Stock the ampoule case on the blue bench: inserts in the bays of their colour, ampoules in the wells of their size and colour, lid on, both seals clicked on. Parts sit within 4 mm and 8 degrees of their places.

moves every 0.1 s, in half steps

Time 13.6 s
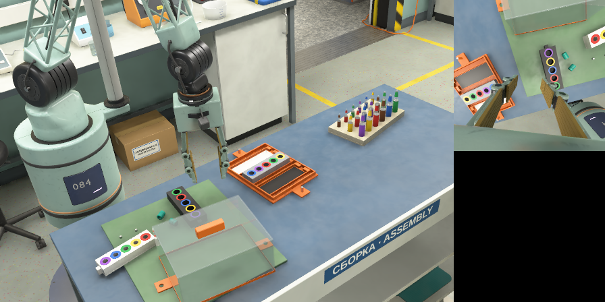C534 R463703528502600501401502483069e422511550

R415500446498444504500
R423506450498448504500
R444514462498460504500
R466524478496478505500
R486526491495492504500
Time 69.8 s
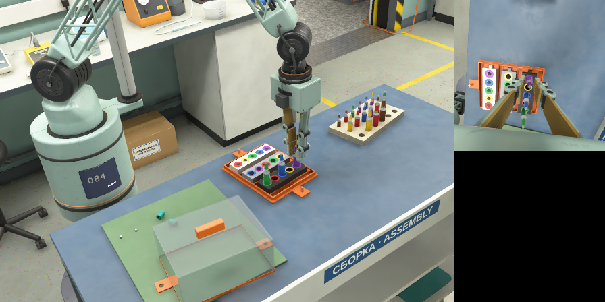C534 R530707554500600500563499422026e461527571

R530432520500498500500
R553444538501496502500
R574462553
R583474558501498502500
R587484560500498500500
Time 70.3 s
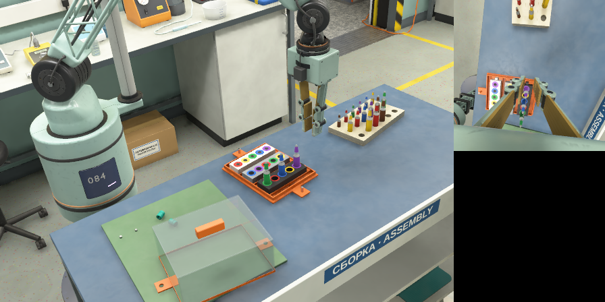C534 R545692564499600500564500423026e461526579

R587492560502496499500
R588496562
R587496560500498497500
R586498563500496497500
R585500561
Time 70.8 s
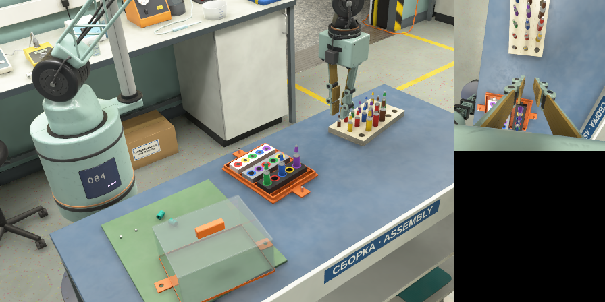C534 R566690579498600499566501425026e473537588

R587500560502496496500
R587502560
R583506558502498496500
R578514555502498496500
R561522542
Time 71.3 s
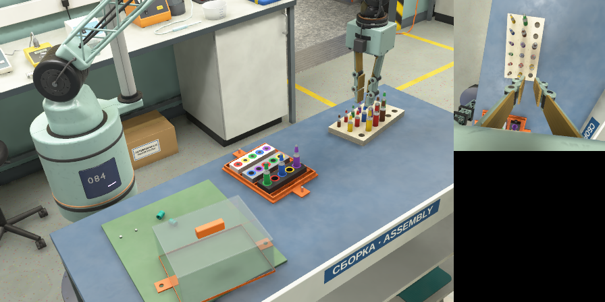C534 R590690597498600500568501427026e487552597

R535528524501498494500
R514526509
R504518502
R502514499
hold
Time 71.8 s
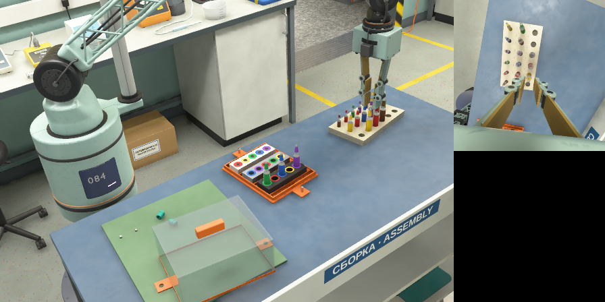C534 R595696600500600500569500428026e490557598

hold
R500500500500500500500
R500500500
hold
hold
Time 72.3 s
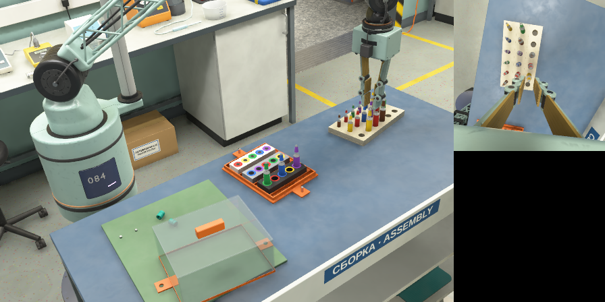C534 R595696600500600500569500428026e490557598

R500514500
R500532500
R500554500
R498562501
R497556500
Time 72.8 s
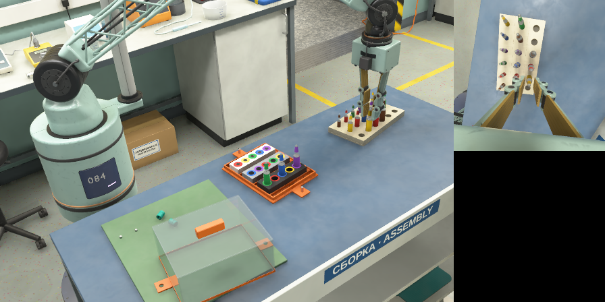C534 R595708600500600500569500428026e493561599

R500542500
R500522500
R500512500
hold
hold
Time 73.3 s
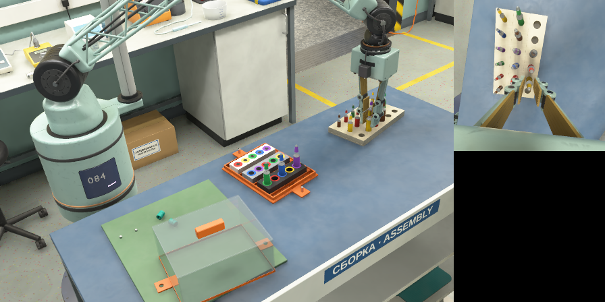C534 R595712600500600500569500428026e495564599

hold
R500500500500500500489
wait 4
R500500500500500500496
hold
hold
R500482500
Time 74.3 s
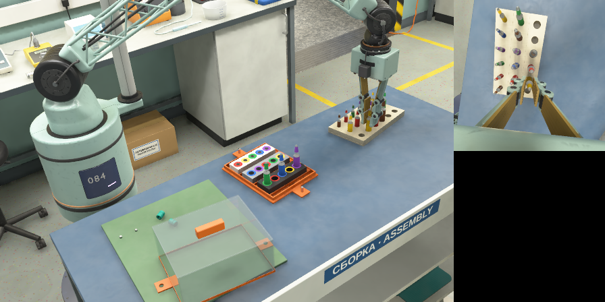C534 R595712600500600500569500428018e495564598

R497464500
R484448489
R469446478
R446452460501502502500
R428462449501504502500
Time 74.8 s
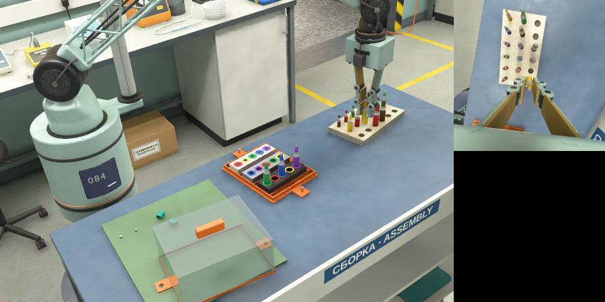C534 R588700595501600500569499427018e487553596

R419470441
R416472440500502503500
R415472439499504506500
R416474440
R418474439499502506500
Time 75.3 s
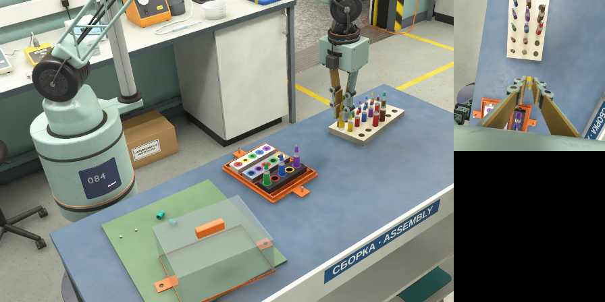C534 R566693579502600501566499425018e472535587

R418474439498502504500
R415472439498504504500
R416472440
R418474439499502506500
R418476439499504506500
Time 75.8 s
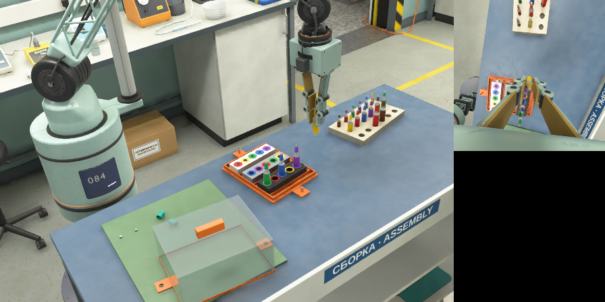C534 R546686565502600501565499424018e456522578

R418478439
R420484442498502504500
R436510453498502504500
R453540467
R477570479
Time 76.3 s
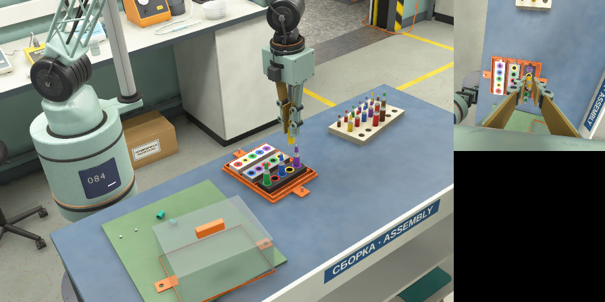C534 R525686550501600501563500422018e446516571

R492584493
R500576500
R500552500
R500528500
R500516500
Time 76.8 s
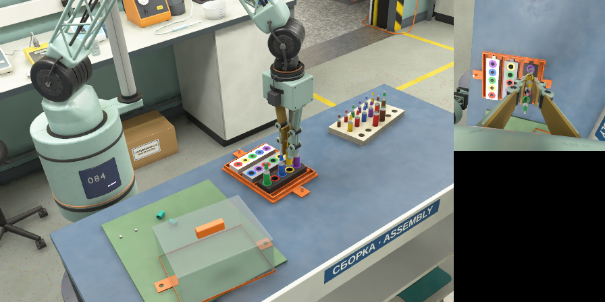C534 R524703549500600500563500422018e456524568

hold
hold
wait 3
R500502500
R500504500
R500506500
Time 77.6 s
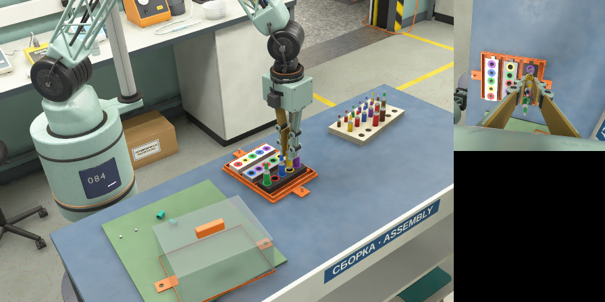C534 R524704549500600500563500422018e456524568

R500506500
R500508500
R499510498
R499510498
R500510500
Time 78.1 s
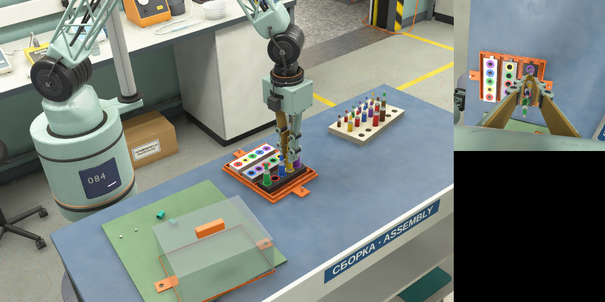C534 R524706549500600500563500422018e458525567

R500512500
R500512500
R500512500
R500510500
R500510500
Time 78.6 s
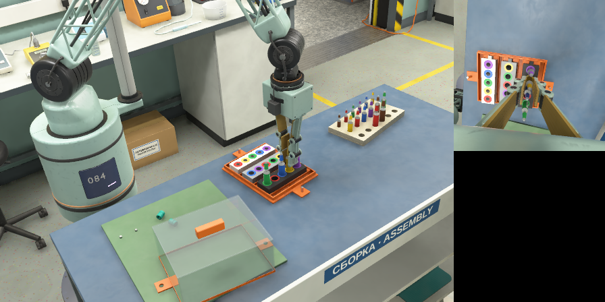C534 R524709549500600500563500422018e460527567

R500510500
R500508500
R500504500
hold
hold
R500500500500500500510
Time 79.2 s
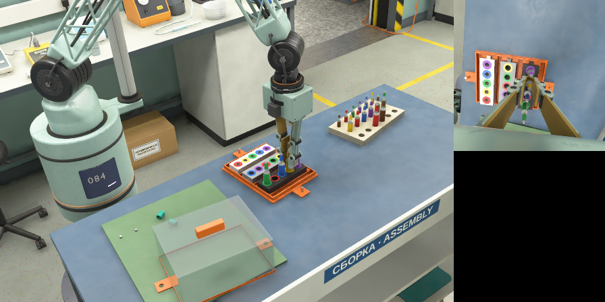C534 R524711549500600500563500422018e461528566

R500500500500500500508
hold
hold
hold
hold
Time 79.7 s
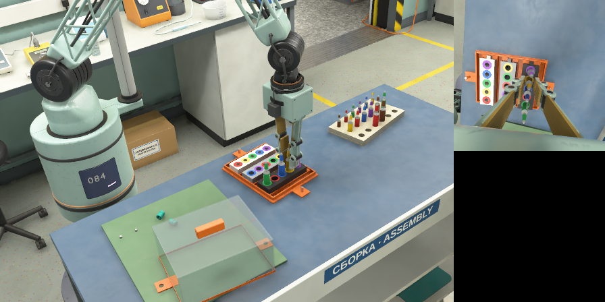C534 R524711549500600500563500422026e461528566

R500490500
R500472500
R505448504
R513424511
R532420523
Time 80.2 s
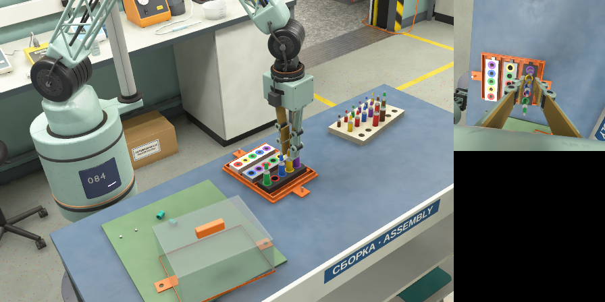C534 R525700550501600500563500422026e455522569

R556432543
R576458556500498503500
R585474561501496502500
R589486564
R590496565502498499500
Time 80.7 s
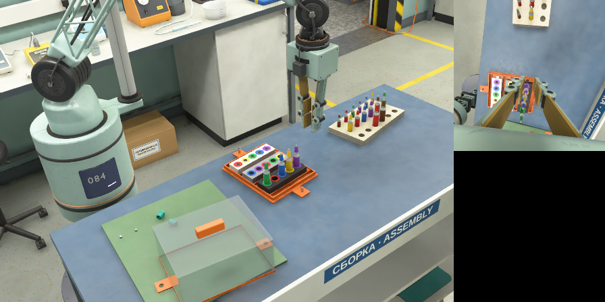C534 R544688564499600500564500423026e459524579

R591500570500496497500
R591502567500496497500
R590502565
R590506565502498496500
R589504566502496496500
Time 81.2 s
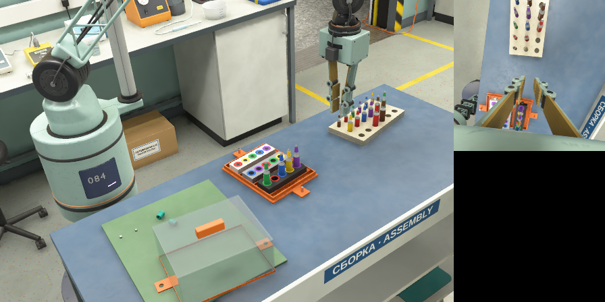C534 R568688582498600499566501425026e473536589

R590504565
R591506567502496496500
R590508565
R587512565
R582518561500498497500
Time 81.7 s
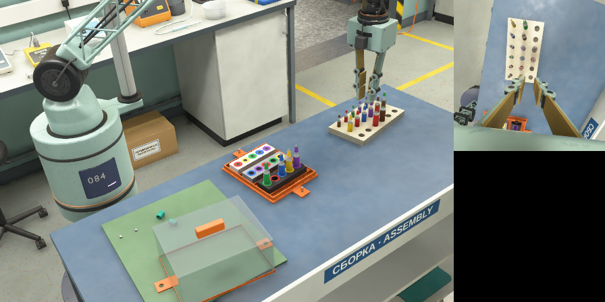C534 R592689599498600500568501427026e487552598

R567526550
R543532531501498494500
R521530512
R507520502
R503512500
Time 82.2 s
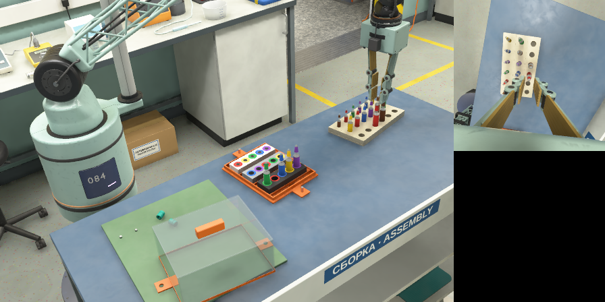C534 R602695607499600499569500427026e494563602

R500506500
hold
hold
hold
hold
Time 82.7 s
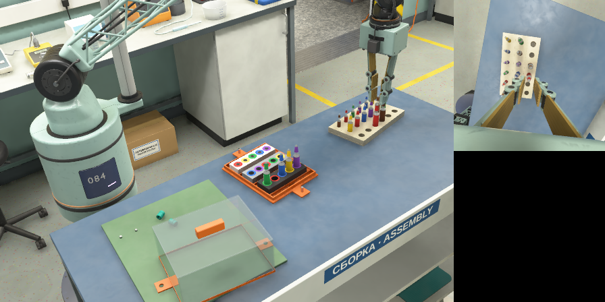C534 R602696607500600500569500427026e494563602

R500514500
R500532500
R500554500
R498564501
R498558501
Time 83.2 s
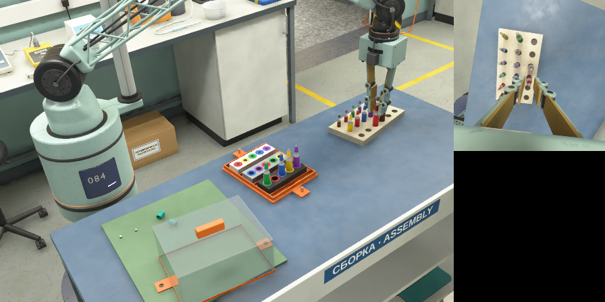C534 R602708607500600500569500427026e497568602

R500540500
R500522500
R500514500
hold
R500500500
